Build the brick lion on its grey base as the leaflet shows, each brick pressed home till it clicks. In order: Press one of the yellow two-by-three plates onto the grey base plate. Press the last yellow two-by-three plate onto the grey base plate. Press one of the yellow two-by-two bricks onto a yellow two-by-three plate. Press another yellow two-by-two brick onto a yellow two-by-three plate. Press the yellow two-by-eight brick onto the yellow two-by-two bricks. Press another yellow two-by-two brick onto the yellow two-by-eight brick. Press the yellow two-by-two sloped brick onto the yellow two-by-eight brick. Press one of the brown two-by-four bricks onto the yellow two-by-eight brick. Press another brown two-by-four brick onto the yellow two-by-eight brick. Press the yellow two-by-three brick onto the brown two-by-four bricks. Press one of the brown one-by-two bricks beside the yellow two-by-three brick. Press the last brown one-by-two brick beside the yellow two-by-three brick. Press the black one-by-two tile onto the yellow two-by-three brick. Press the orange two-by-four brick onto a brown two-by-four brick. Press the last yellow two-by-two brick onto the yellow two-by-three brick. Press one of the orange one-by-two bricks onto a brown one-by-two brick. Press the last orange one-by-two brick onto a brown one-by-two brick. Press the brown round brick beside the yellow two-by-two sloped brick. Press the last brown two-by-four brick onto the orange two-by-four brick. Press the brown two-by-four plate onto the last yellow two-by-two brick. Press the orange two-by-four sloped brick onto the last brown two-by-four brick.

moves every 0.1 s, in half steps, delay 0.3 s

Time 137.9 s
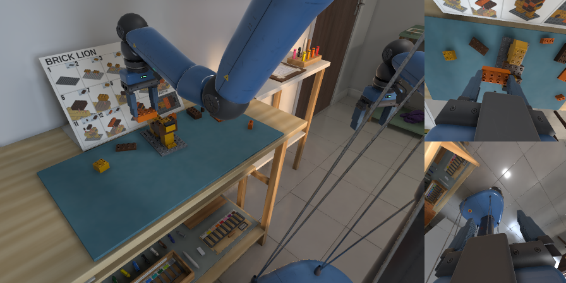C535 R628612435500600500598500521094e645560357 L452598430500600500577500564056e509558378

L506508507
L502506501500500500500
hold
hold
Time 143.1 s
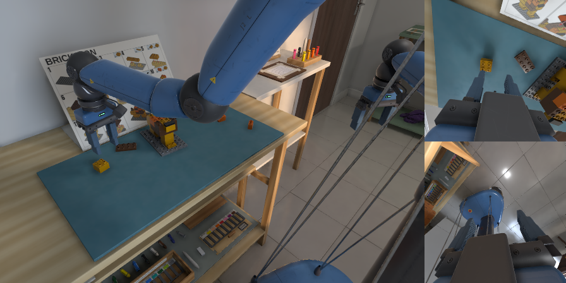C535 R628612435500600500598500521094e645560357 L426616405500600500561499579045e497555370

hold
hold
L500500500
hold
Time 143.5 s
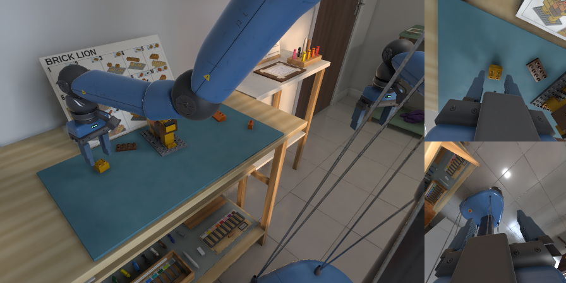C535 R628612435500600500598500521094e645560357 L422621402500600500559500581045e495554370

hold
hold
L500506500
L500514500
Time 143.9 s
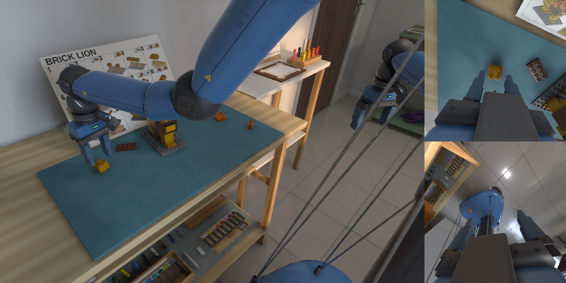C535 R628612435500600500598500521094e645560357 L422621402500600500559500581045e495554370

L499520498
L499524498500500500472
L500520500
L500512500
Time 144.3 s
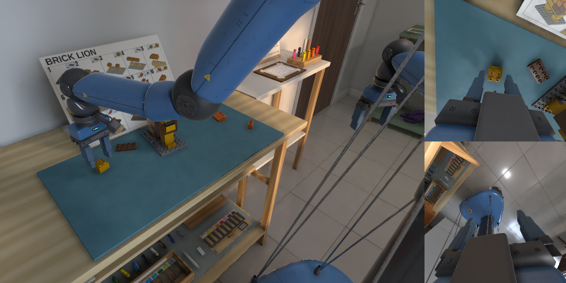C535 R628612435500600500598500521094e645560357 L422623402500600500559500581045e495554370

hold
hold
hold
L500502500500500500490
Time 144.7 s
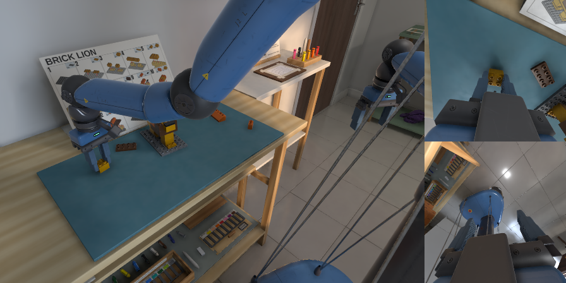C535 R628612435500600500598500521094e645560357 L422627402500600500559500581031e494554370

hold
L502496499
L502484501
L506468507
L518458514500504500500
L538452525500508500500
L556448536500510500500
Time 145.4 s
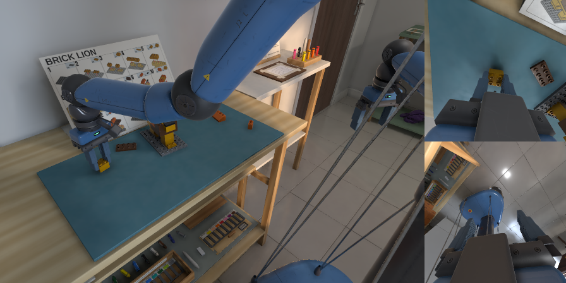C535 R628612435500600500598500521094e645560357 L422625402500600500559500581030e495554370

L569446547499514498500
L577446553499516498500
L578450555499516498500
L579456555499516498500
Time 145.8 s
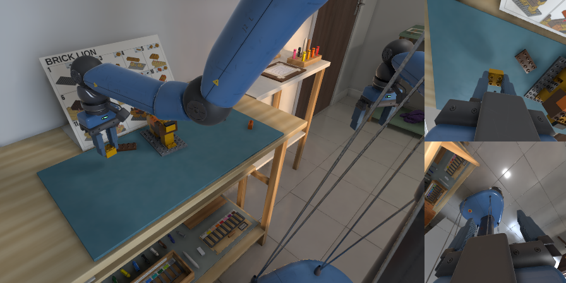C535 R628612435501600500598499521094e645560357 L430615408499600500563500577030e501557370

L579462555500514500500
L577472553500514500500
L570484549499514498500
L559496542501512498500
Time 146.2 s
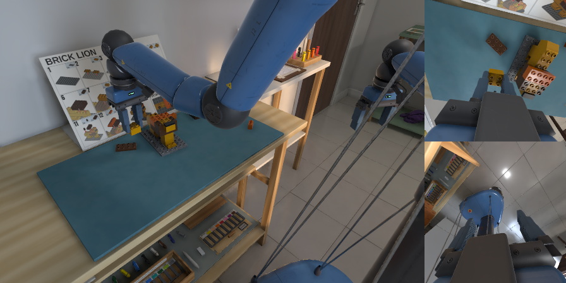C535 R628612435500600500598500521094e645560357 L447604420500600500572500569030e510560372

L543504529501508498500
L526508518500506500500
L511508509
L503508503
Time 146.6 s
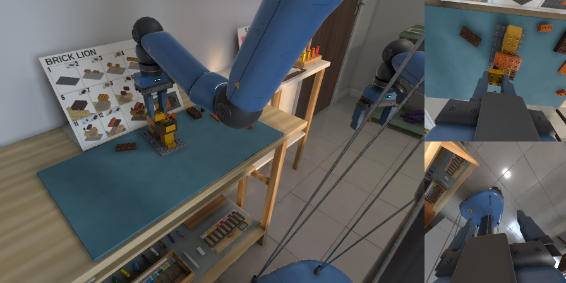C535 R628612435500600500598500521094e645560357 L463600430500600500579500561030e516562374

hold
L500502500
hold
hold
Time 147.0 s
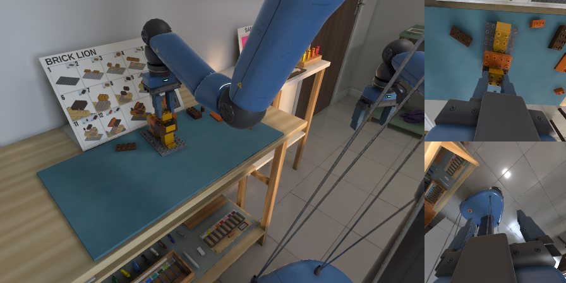C535 R628612435500600500598500521094e645560357 L466602433500600500581500559030e517562375

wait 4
L499502498
L499504498
L501504498
L501504498
L501504498
